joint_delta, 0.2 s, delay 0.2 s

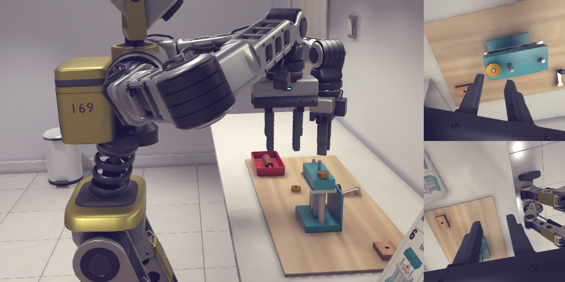R joints 119 70 -96 128 -69 100 -30, 316 -263 291, -1 0 -100, -100 1 1, 36. L joints 96 3 -91 76 96 -91 -132, 448 -53 213, 0 0 -100, 42 91 0, 31. Torso joints 432. Base. Camera 140 -1178 581, 5 96 -29, 100 -6 -3

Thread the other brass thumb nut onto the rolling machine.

R502499501498502502500500 L551595515579543469666505 T499
